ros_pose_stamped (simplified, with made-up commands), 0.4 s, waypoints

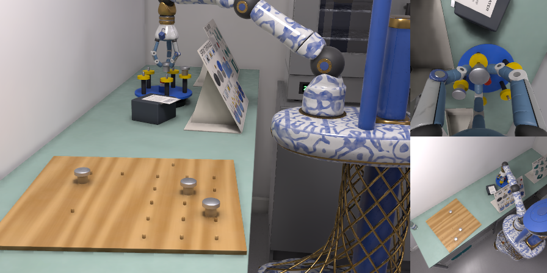R 642 -197 181, 1 1 -100, 86 -50 0, 34, tips 0 -24 146, 22 12 146, -22 13 146. Base. Camera 257 1701 530, 11 -94 -32, -99 -13 2
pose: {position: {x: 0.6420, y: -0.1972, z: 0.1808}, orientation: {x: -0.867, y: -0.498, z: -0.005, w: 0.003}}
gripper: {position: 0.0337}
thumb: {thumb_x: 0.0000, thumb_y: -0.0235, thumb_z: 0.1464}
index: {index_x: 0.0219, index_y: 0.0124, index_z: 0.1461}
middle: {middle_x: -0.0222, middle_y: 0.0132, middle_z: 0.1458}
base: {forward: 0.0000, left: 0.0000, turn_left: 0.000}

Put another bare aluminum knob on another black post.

pose: {position: {x: 0.6414, y: -0.1960, z: 0.1639}, orientation: {x: -0.867, y: -0.498, z: -0.005, w: 0.003}}
gripper: {position: 0.0187}
thumb: {thumb_x: 0.0000, thumb_y: -0.0146, thumb_z: 0.1423}
index: {index_x: 0.0099, index_y: 0.0064, index_z: 0.1411}
middle: {middle_x: -0.0107, middle_y: 0.0069, middle_z: 0.1409}
base: {forward: 0.0000, left: 0.0001, turn_left: 0.000}
